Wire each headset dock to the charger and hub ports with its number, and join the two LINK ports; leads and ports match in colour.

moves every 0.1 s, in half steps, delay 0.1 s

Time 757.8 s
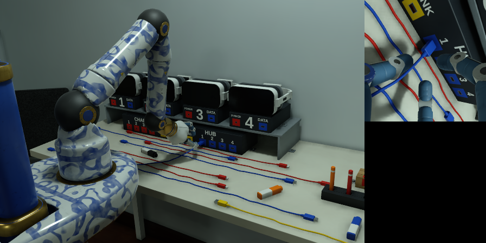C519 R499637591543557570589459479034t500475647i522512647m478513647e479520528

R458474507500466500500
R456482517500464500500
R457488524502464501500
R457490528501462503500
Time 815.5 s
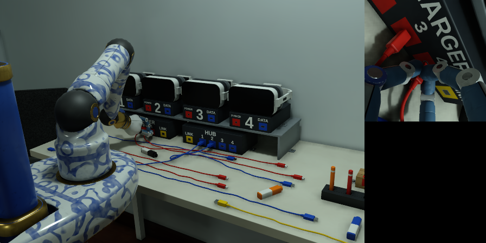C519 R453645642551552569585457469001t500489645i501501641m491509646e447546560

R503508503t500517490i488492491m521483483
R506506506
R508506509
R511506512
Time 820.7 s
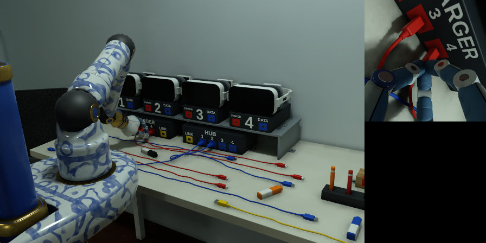C519 R451645637548558566587459473000t500493648i506504648m493504648e449542558

R508496509t500511495i490494493m511494494
R510496509t500512495i489493493m512494494
R513498513t500512494i488492492m513493492
R513498513t500513493i487492491m514492491
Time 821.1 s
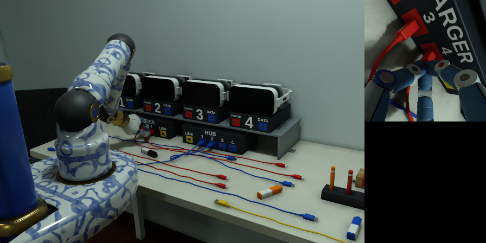C519 R451645638547558566587459474000t500495648i506504648m493504648e449541558

R517498514i486491491m515491490
Rt500514492i485490490m516491489
Rt500515492m517491489
R515500513503502499500i485490490
hold
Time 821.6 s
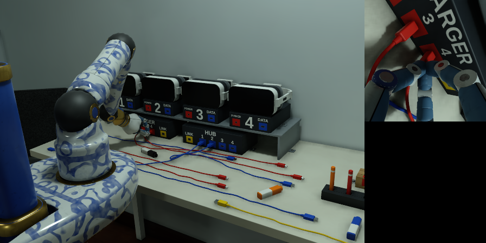C519 R451645638547559566588460474000t500494648i505504647m493503648e449541558

hold
R517498514
R518498514
R515498511
R512498508
R508498501
R502498494
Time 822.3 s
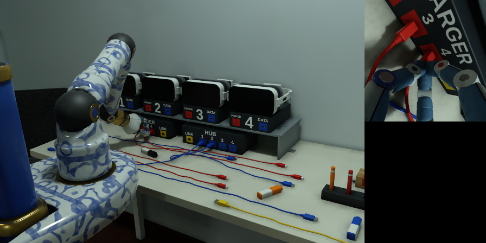C519 R451644638547559566588460474000t500494648i505504647m493503648e449541557

R501496492t500510494i490494493m511494492
R499494491t500505496i495497496m506497496
R497490491t500495498i504502499m496502499
R493486489t500499499i500499499m500500499
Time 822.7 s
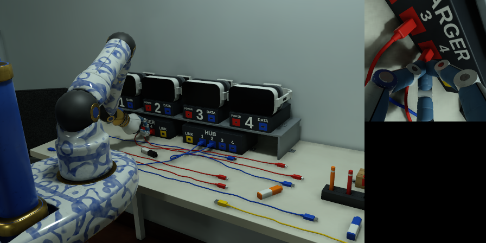C519 R451643637548558566587459473000t500494647i506504647m493504647e449539557

R481478475t500494500i505502500m496503500
R469466458t500490500i508505500m492505500
R467464453t500485500i513507500m488507500
R469468458t500489500
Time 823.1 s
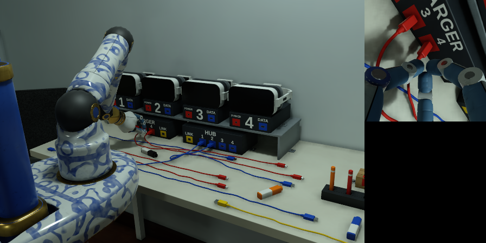C519 R446638630548557567587459473012t500485647i511507646m488507646e447532554

R481482475
hold
R500500500500500500500
hold
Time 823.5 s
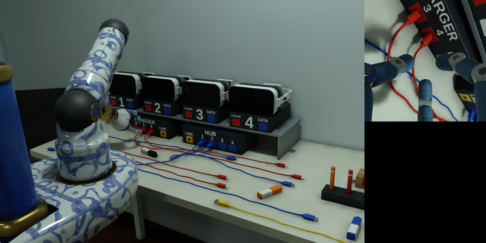C519 R443635626548558566587459473030t500477647i520511647m480511647e446529553

B500499500
B500492500
B500478499
B501464499
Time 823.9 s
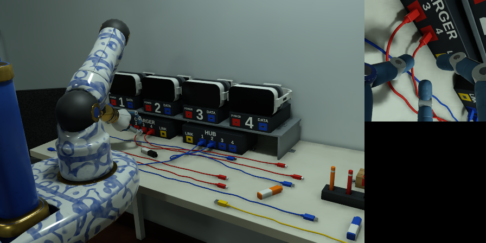C519 R446635624548557566587459473031t500477647i521512647m480511647e449529551

B501455499
B501452499
B501454499
B501462499
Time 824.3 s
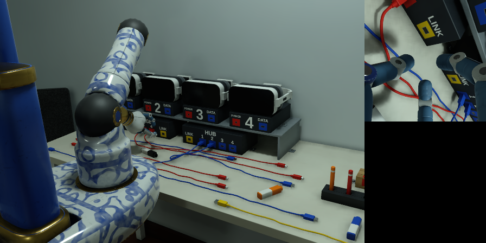C519 R464635612548557566587459472031t500477647i521512647m480511647e466529539

B500474499
hold
hold
hold
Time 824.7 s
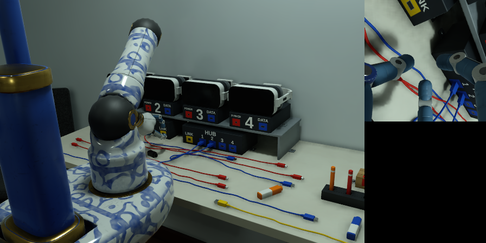C519 R469635608548557566587459472031t500477647i521512647m480511647e471529535

hold
hold
hold
hold
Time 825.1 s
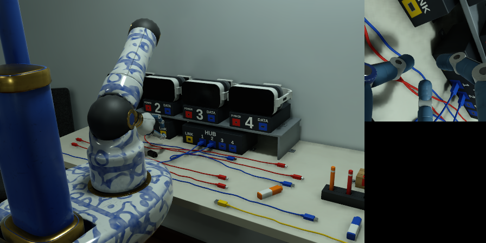C519 R469635608548557566587459472031t500477647i521512647m480511647e471529536

R520488483500494500500t500498500i502501500m498501500
R543476466500488500500
R559472456500478500500
R567474455500472500500
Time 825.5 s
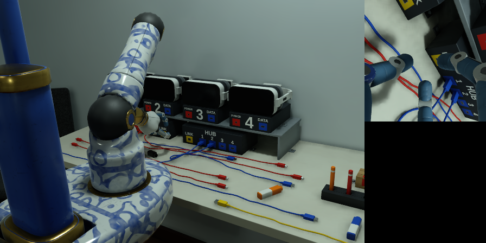C519 R477630603542557571589459481034t500475647i522512647m478512647e478522529

R570480453500468500500
R571486450500466500500
R569492443500466500500
R566496439500466500500
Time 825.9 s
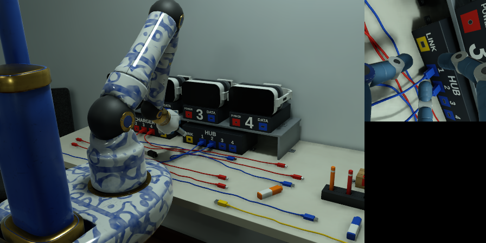C519 R492627592523557578591459503035t500475647i522513647m478513647e494515515

R562498434500466500500
R559500429500466500500
R555500423500466500500
R549500419502466501500
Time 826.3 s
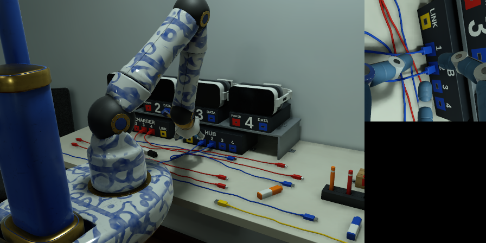C519 R504627576503558582587459525035t500475647i522513647m478513647e510514496

R545500414502466501500
R544500409500466500500
R541498406500466500500
R537500405500468500500
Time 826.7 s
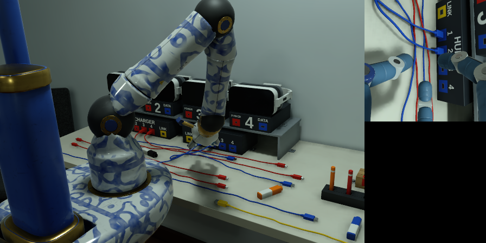C519 R512627556483557580578459546035t500475647i522513647m478513647e521516471

R536502402500468500500
R534502404500466500500
R532502403499466502500
R534500404499468502500
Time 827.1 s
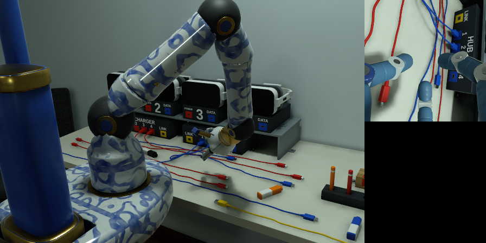C519 R519627534465557574565458564035t500475647i522513647m478513647e521516462

R534502404499468502500
R534504402500466500500
R534508404500466500500
R535512406500466500500e525534483
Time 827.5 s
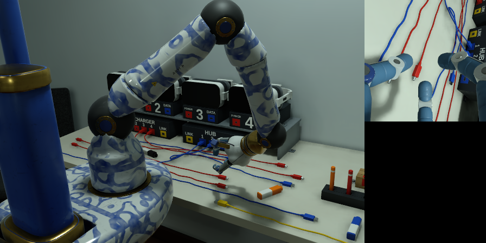C519 R526628512448557563548459577035t500475647i522513647m478513647e523519459

R540520410500466500500
R541530414500466500500e534552513
R539540424500468500500e536560539
R534548442500470500500e536566550
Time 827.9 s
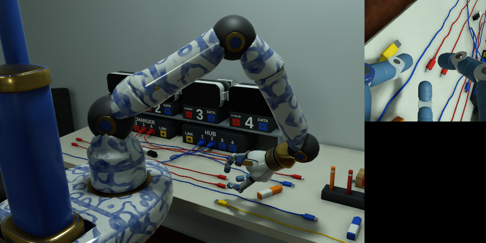C519 R533634492434557549528459587035t500475647i522513647m478513647e530529460

R517552466500474500500e530562550
R500550487500482500500e520550542
R494532500e510530526
hold
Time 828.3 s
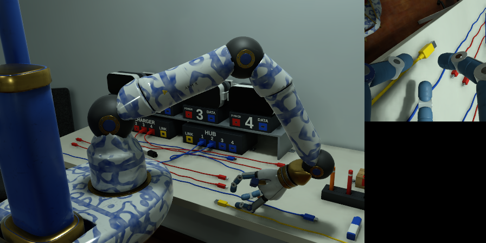C519 R535644487428557540517459590035t500475647i522513647m478513647e535540468

hold
hold
hold
R481500513500498500500e495492522
R462502526e491488541
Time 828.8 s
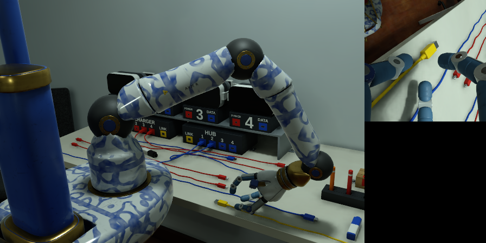C519 R534644488428557539516459590035t500475647i522513647m478513647e534539470

R458506531498498499500e490488537
R460510527e493490523
R469516519500498500500
R481518513
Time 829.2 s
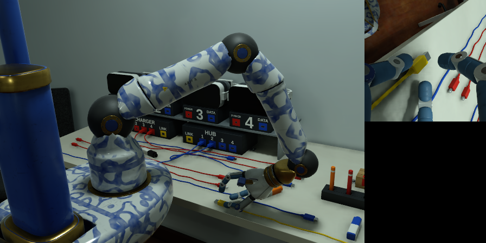C519 R525645493428558538515459590035t500475647i522513647m478513647e533537476

R491512508
hold
hold
hold
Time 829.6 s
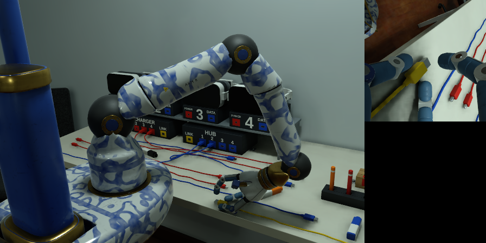C519 R524648495427558538514459590035t500475647i522513647m478513647e533538477

R501500498
R500504500
R500508500
R500508500
R502498501t500498500
hold
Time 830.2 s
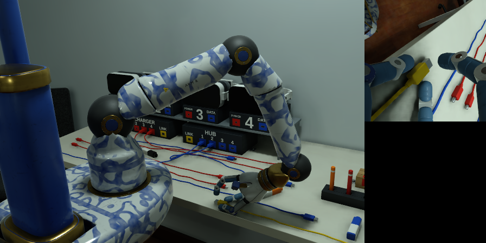C519 R523648494427557538515459590034t500477646i522513647m478513646e533539477

R499498502
hold
hold
hold
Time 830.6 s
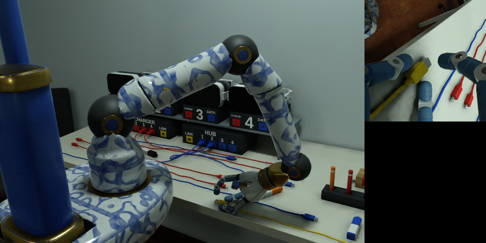C519 R523648495427558538514459590035t500474646i522513647m478512646e533539477

R500504500t500505500i495497500m505497500
R500508500t500510500i490495500m510495500
R500508500t500511501i489494500m510494500
R500508500t500503500i497499499m502499499
R500506500t500503499i494496497m506496497
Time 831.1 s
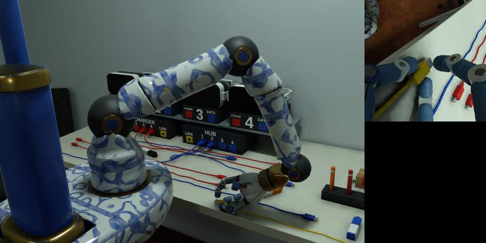C519 R523649495427557538514459590016t500485646i514508647m486509647e534540477

Rt500505497i491495494m511492493
R502504501t500506496i488493493m513490492
Rt500506497m511490493
Rt500507497m510489494
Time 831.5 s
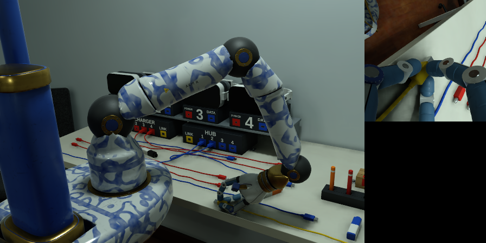C519 R523650494427557538515459590007t500486644i505503641m489510645e534540477

Ri496498498
R500496500i497498499m509488494
R499490502
R500484500t500506497i499500500m507489494
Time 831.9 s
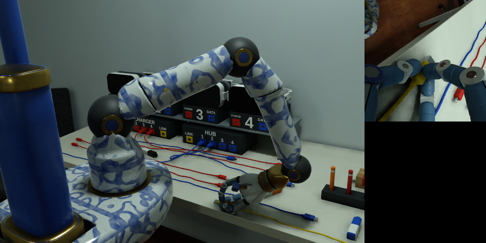C519 R523649494427558538515459590007t500486645i504502641m489509646e533539477

R500480500t500505498i502502502m505491496
R500486500
Rm505490496
Rt500505498m503492497
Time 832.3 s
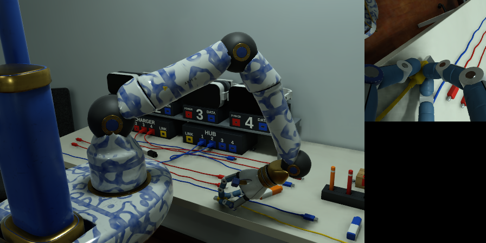C519 R523646495427558538514459590008t500485646i506504643m488509646e532537477

Rt500504498i502501501m502493498
R500494500t500505498i501500500m503493497
R499468504500502500500i500500499m504492497
R494440513500504500500i499499499m505492496
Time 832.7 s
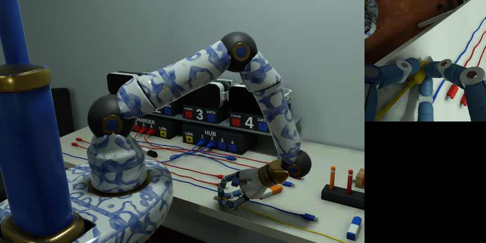C519 R523645495427558538515459590010t500485646i507504643m487508646e531534477

R479430531500508500500
R464434553499512502500t500506497i499499500m506492496e460434508
R454450571501516503500
R449470580501516503500t500508496i497498498m508490494
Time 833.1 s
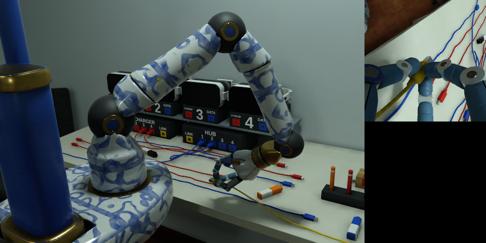C519 R518631504431558543521459589009t500485646i506503642m487508646e523521479

R444482587501516503500t500509495i496498497m510489493
R442488588502516501500t500510495i494497496m511488492
R440494586502516501500t500512494i494497496m513487491
R440498586500516500500t500513494i494496496m515486490
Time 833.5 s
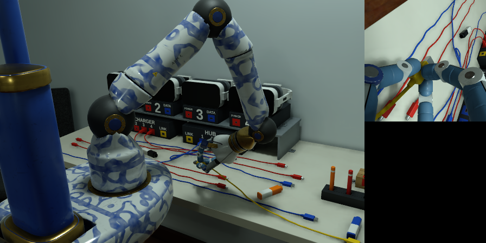C519 R506627523436557552532459585006t500485645i503502640m487508646e516515486

R442498586500518500500e478488522
R440498588502518501500i495497497e481490521
R440500586501516503500e483496526
R440500588500518500500
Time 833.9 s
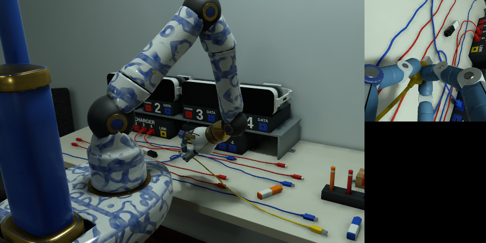C519 R493627542442556559543459581005t500485645i502501640m488508646e511513491

R438500587500518500500
R439500585502518501500
R439500585502518501500
R435500582502518501500
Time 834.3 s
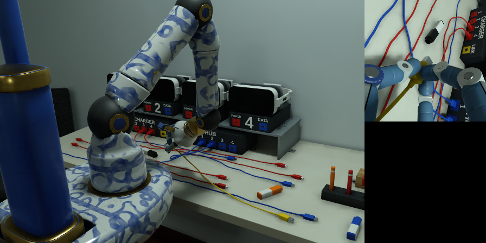C519 R480627561450556566553459574005t500486645i502501640m487508646e506513499

R430500578502516501500
R430500574502516501500
R425498568503518499500t500513493i496497497m514485489
R421498563501518498500
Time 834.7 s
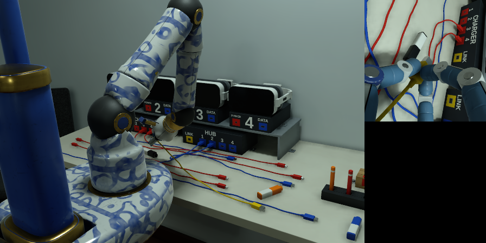C519 R465627578458555572562459567005t500486645i502501640m487508646e498514510

R416500559500518500500e426504560
R414500556502518501500e418506557
R414500552502518501500
R409500548502518501500
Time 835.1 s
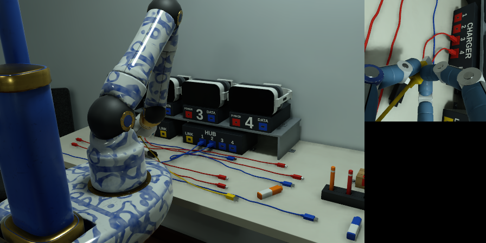C519 R447627590468555577570459559005t500486645i502501640m487508646e482515522

R409500548503518499500
R409500548501518498500
R409500548500518500500
R407500547502518501500
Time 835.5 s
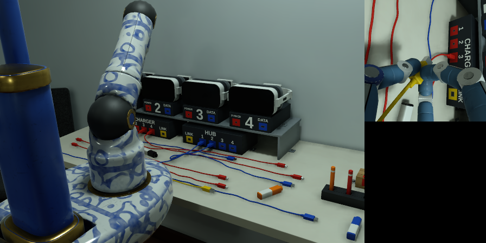C519 R427627601478554581576458549005t500486645i502501640m487508646e463518529

R407500547502518501500
R411500547500518500500
R427498537501518498500
R448498519503516499500
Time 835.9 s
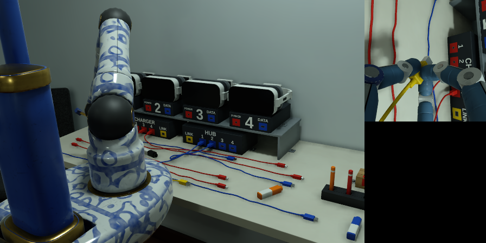C519 R408627611488554583582458539005t500486645i502501640m487508646e445522532

R491500489502516501500
R532500460500518500500t500511494i500499500m511486491
R558500443502518501500t500509496i503501502m509488493
R572504441502516501500t500511495i501499501m511486492
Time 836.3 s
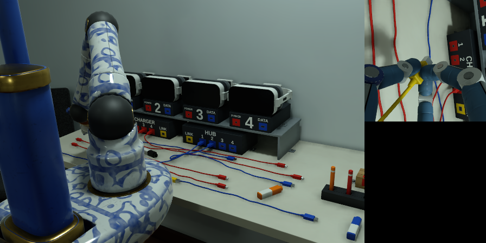C519 R409627606499553585586458527005t500485645i502501640m487508646e442521530

R584508456501516498500t500512494i498498499m512485490
R590512475501518498500t500514493i495496496m514484489
R591518498500518500500
R589522518500518500500t500511494i498499498m511486491
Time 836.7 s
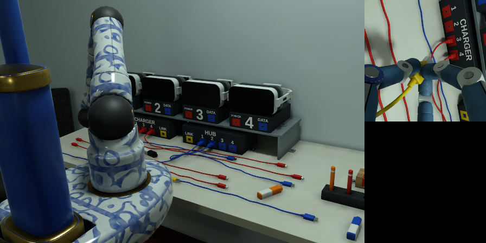C519 R427629598510552585589457516006t500485645i503500641m487507646e448520531

R587526537500518500500t500509495i501501501m509487493
R581528548500516500500i502502501
R579528553501516498500t500510495i500501501m510487492
R575530554503516499500t500512494i498499499m511486491
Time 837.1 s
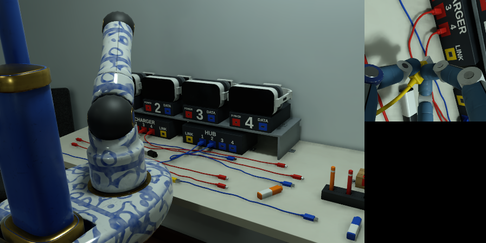C519 R446635607520552583590457505006t500485645i504501641m487507646e455526535

R570534556502516501500t500513493i494497496m513485489
R560534553500514500500i494497496m514484489
R538522533500510500500
R511506512
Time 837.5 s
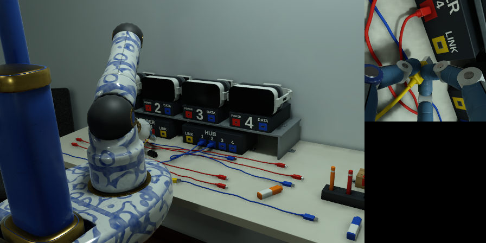C519 R461642618530552580590457494005t500485645i502501640m487507646e459534540

Rt500511494i498500499m511486491
Rt500510496i501501501m508487493
hold
hold
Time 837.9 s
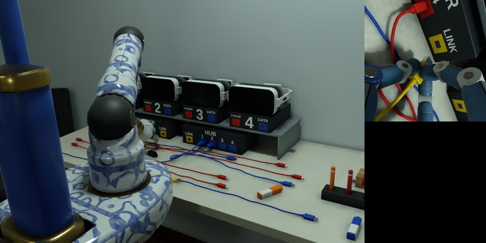C519 R461642619530552580590457494006t500485645i502501640m487507646e459535540

R515514518t500510495m509488493
R527524532t500506497i503502502m506493496
R520518523i502502501m507492495
R506504506t500508496i500501500m508490494
